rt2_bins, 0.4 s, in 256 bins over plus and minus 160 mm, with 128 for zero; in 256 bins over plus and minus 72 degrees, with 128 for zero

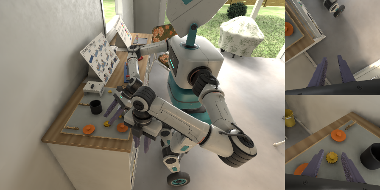R 515 163 55, 62 35 -70, 49 -87 0, 54. L 340 430 178, 0 0 -100, -82 58 0, 32. Base. Camera 372 787 750, -6 -77 -64, -100 6 2

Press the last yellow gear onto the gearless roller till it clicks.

0 133 129 116 128 128 128 147 128 128 128 128 128 128 191 128 128 128
